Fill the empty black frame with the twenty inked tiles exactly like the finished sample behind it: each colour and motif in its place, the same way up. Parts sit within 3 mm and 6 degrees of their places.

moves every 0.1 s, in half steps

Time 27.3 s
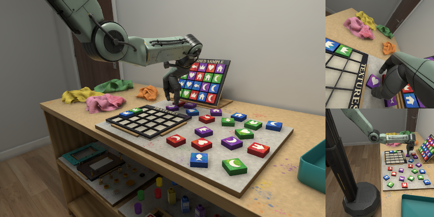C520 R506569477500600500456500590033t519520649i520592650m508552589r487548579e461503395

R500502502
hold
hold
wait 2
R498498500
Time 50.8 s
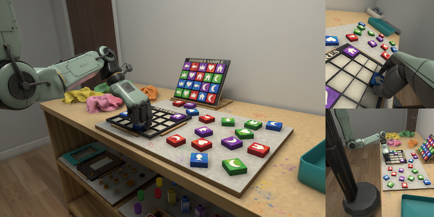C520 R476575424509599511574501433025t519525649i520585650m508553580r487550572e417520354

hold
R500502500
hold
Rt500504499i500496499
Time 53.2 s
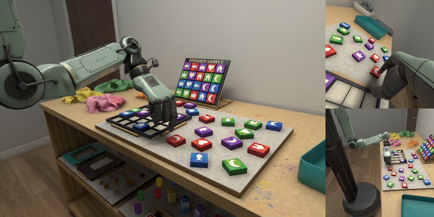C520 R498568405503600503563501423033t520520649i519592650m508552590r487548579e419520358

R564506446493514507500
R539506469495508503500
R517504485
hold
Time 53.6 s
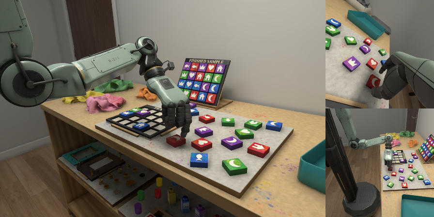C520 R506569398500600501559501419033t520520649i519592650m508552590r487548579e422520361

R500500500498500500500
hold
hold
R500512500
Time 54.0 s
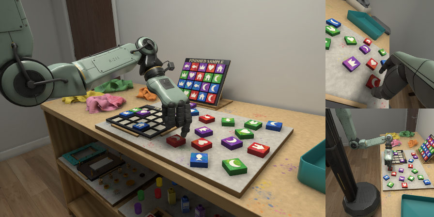C520 R506569399500600500559500419033t520520649i519592650m508552590r487548579e423520361

R500526500500502500500
R498530500
R500528500t500501500i500499500
R500522500t500504500i500496500
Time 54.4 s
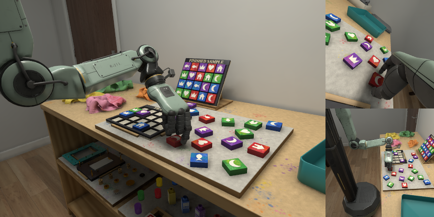C520 R506576399500600500558500419033t520520649i520592650m508552590r487548579e423520361

R500512500t500505500i500495500
R500504500t500505500i500495500
Rt500504500i500495500
Rm500500499
Rt500505499i500495499m500500497r500501497
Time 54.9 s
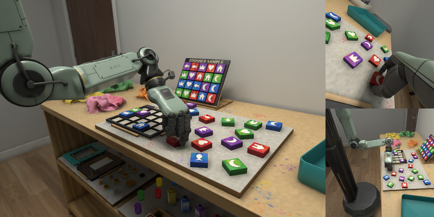C520 R506577399500600500558500419025t520525649i520587650m508552589r487548579e423520361

R500492500m500500496r500500496
R500480500t500506499i501494499m500500496
R500466500500498500500m500500496r500500497
R500458498500494500500m500500496r500500497
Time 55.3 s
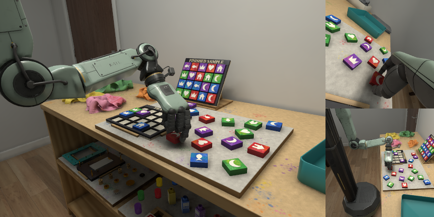C520 R506572399500600500559500419024t520526649i520586650m508552584r487548575e423520361

R500464498502480500500m500500497r500501497
R500480500504462503500m500501497
R500492500505446503500
R500498498507434504500r500501499
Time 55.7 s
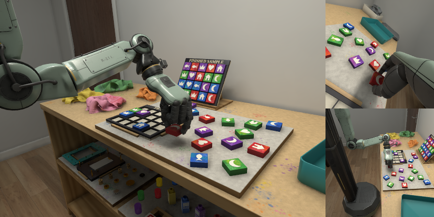C520 R506567399498600502578503438025t520526649i520586650m508553580r487549572e417520356

R502500498507432506500
R502500498507436506500
R502500500505440505500
R497500504505440505500
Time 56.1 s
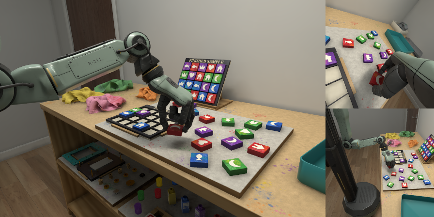C520 R506567398491600504598510483025t520526649i520586650m508553580r487550571e409520351

R492500509505440505500
R485500515503440507500
R464500535500432508500
R443500558500426508500
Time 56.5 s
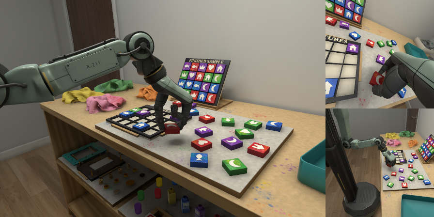C520 R501567403484599499594515531025t520526649i520586650m508553580r487550571e407519352

R429504567500428510500
R429506567500438510500
R447504548501458506500
R470504528501476504500
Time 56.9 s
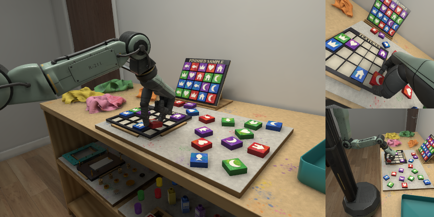C520 R487568415482598490570520569025t520526649i520586650m508553580r487550571e408520351

R487502514
hold
hold
R500502500
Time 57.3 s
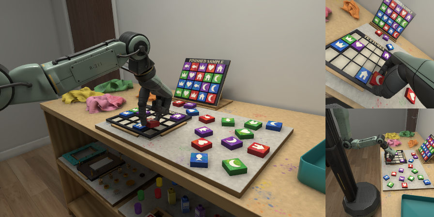C520 R486568417481598490567520572025t520526649i520586650m508553580r487550571e409520351

R498512500500502502500
R496520499
R498518500
R500512500
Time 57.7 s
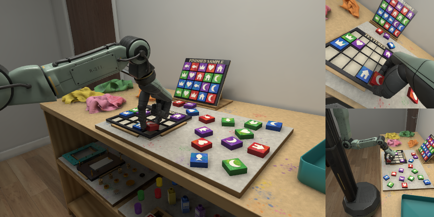C520 R485571417480597489567521571025t520526649i520586650m508553580r487550571e409520351

R502508498
R504504499
R502504500
R500506500
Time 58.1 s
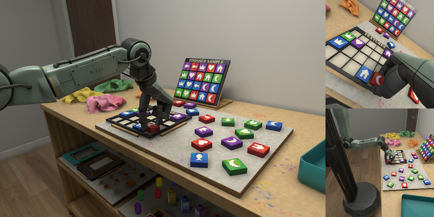C520 R486573417480597490567521571025t520526649i520586650m508553580r487550571e409520351

R498506500
hold
hold
hold
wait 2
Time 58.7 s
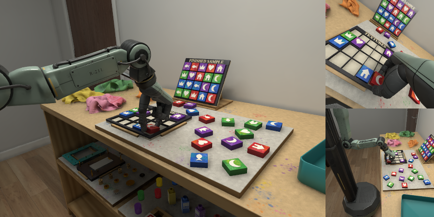C520 R486573417480598490567521571025t520526649i520586650m508553580r487550571e408520351

hold
R500498498t501506499i500495499
hold
R500500500
hold
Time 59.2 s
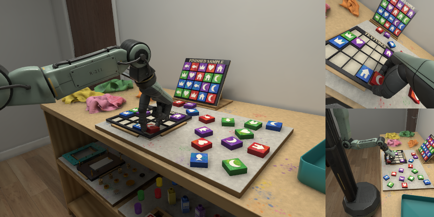C520 R486573416480598490567521571024t520526649i520586650m508553580r487550571e408520351

Rt500504500i500496500
Rt500501500i500499500
Rt500499500i500501500
hold
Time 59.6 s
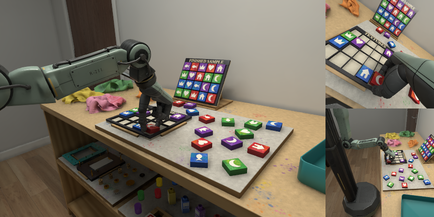C520 R486573416480598490567521571026t520525649i519587650m508553580r487550571e408520351

Rt500499500i500501500
Rt500499500i500501500
Rt500498500i500502500
Rt500498500i500502500
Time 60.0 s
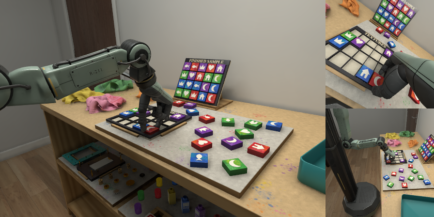C520 R486573416480598490567521571029t520523649i519589650m508553580r487550571e408520351

Rt500498500m500499504r500499503
Rm500499506r500499506
Ri500501500m500500507r500499506
R500492500t500498500i500502500m500500505r500499505
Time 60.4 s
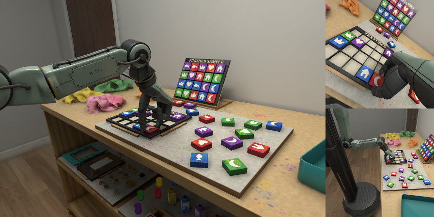C520 R486573416480597490567521571030t520522649i519590650m508552587r487549577e408520351

R500484500i500502500
R505476497500498500500m500500502
R513474495500492500500
R538480485500478498500
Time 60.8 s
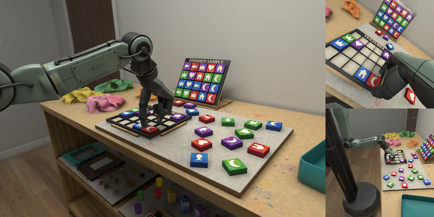C520 R488568415482598489564520574033t520520649i519592650m508552589r487548579e410520352

R563490474503464495500
R578496467506456493500
R583498464505452495500
R586500461505450495500
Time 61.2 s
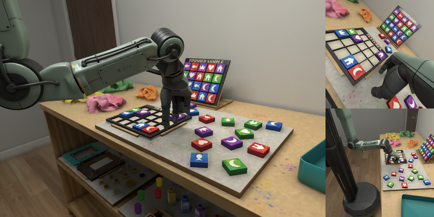C520 R505567408490599488535515592033t520520649i519592650m508552589r487548579e422520358

R592500460507448493500
R594500458509446494500
R592498460509448496500
R585498463507450497500
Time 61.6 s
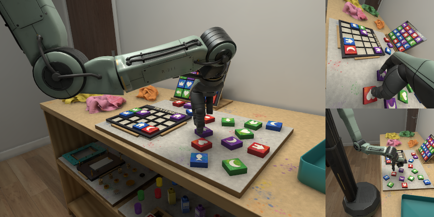C520 R526567400497600493496507600033t520520649i519592650m508552589r487548579e446516361

R579500465507454497500
R570502469507460497500
R561504472504466499500
R556504475504468499500
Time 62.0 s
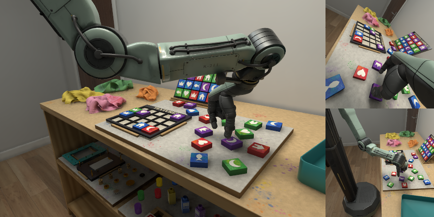C520 R541568393499600498467502594033t520520649i519592650m508552589r487548579e469507361

R547504479504474499500
R533504486502482498500
R516502491500490498500
R505500497500496500500
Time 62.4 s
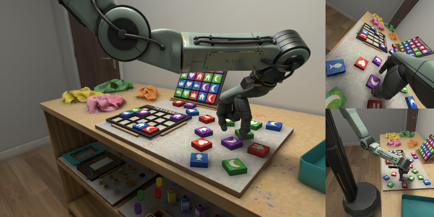C520 R548569391500600500456500590033t520520649i519592650m508552589r487548579e481499361

hold
hold
hold
hold
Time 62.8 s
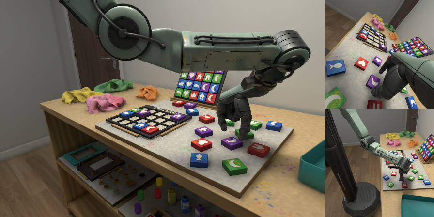C520 R548569391500600500455500590033t520520649i519592650m508552589r487548579e481498361

hold
R500500500
R502500500
hold
hold
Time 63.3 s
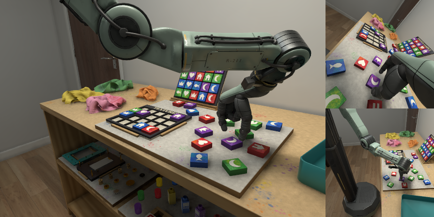C520 R548569391500600500456500590033t520520649i519592650m508552589r487548579e482498361

R500514502
R500528502
R500532500
R500526500t500502500i500498500
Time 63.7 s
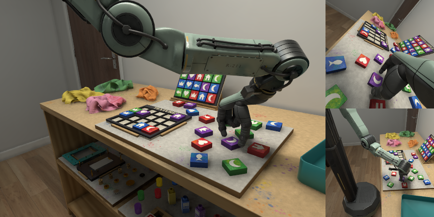C520 R548575391499600500456500590033t520520649i519592650m508552589r487548579e483497361

R498518500t500506500i500495500
R500510500i500495500
Rt499505500i500495500
Rt500502499
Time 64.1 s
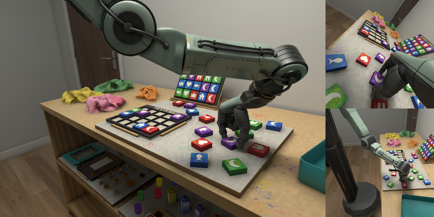C520 R548577391500600500456500590025t519526649i520588650m508552589r487548579e484496361

Rt500504499i500495499m500500497r500500497
R498498500m500500496r500500496
R498488500t501505499i501494499m500500496
R498476500m500500496r500500497
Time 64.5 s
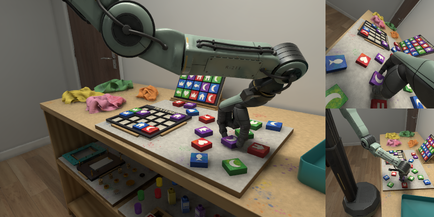C520 R548575391500600500456500590024t520526648i520586650m508552585r487548576e483497361

R498464502500504500500m500500496r500500497
R493458505500510500500t500505500m500500496r500501497
R481468514498524500500
R469486522498540502500
